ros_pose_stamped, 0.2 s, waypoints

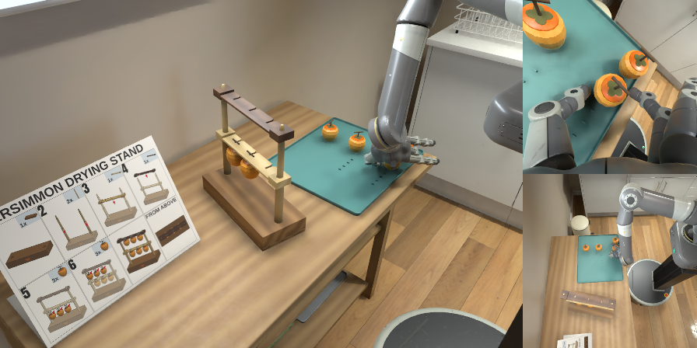R 469 -93 842, 23 -64 -73, -72 -62 31, 68, tips 0 -46 176, 30 122 159, 0 44 178, -30 123 159. Camera -125 995 1622, 61 -54 -58, -66 -75 1
pose: {position: {x: 0.4690, y: -0.0926, z: 0.8420}, orientation: {x: 0.865, y: -0.342, z: 0.242, w: 0.275}}
gripper: {position: 0.0675}
thumb: {thumb_x: 0.0000, thumb_y: -0.0464, thumb_z: 0.1757}
index: {index_x: 0.0303, index_y: 0.1223, index_z: 0.1592}
middle: {middle_x: 0.0000, middle_y: 0.0444, middle_z: 0.1782}
ring: {ring_x: -0.0303, ring_y: 0.1226, ring_z: 0.1589}

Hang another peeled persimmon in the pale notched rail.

pose: {position: {x: 0.4688, y: -0.0926, z: 0.8421}, orientation: {x: 0.866, y: -0.341, z: 0.243, w: 0.274}}
gripper: {position: 0.0628}
thumb: {thumb_x: 0.0000, thumb_y: -0.0424, thumb_z: 0.1757}
index: {index_x: 0.0303, index_y: 0.1250, index_z: 0.1566}
middle: {middle_x: 0.0000, middle_y: 0.0404, middle_z: 0.1782}
ring: {ring_x: -0.0303, ring_y: 0.1248, ring_z: 0.1572}
